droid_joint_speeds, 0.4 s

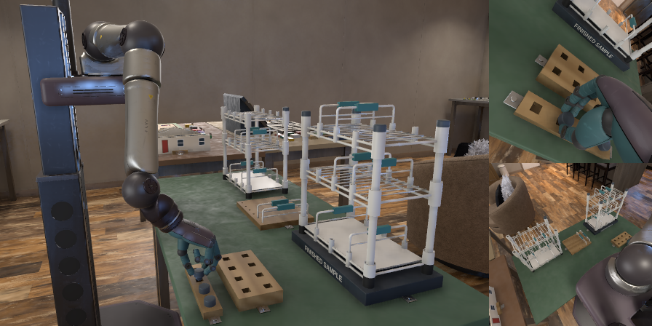R joints 75 95 -16 59 -98 -51 40, 230 -500 44, 0 0 -100, 100 -3 0, 17, tips 15 31 124, 24 62 126, 6 64 125, -10 40 63, -21 39 57. Torso joints 887. Base. Camera 83 -1282 481, 31 92 -23, 95 -32 -1

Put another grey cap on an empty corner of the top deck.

[-0.18, -0.55, 0.13, 0.81, 0.07, 0.13, -0.34, 0.98, 0.000, 0.000, 0.000, 0.000, 0.000, 0.000, 0.000, 0.000, 0.000, 0.000, 0.000, -0.007, -0.001, 0.000, -0.005, -0.003, 0.000, 0.000, 0.000]
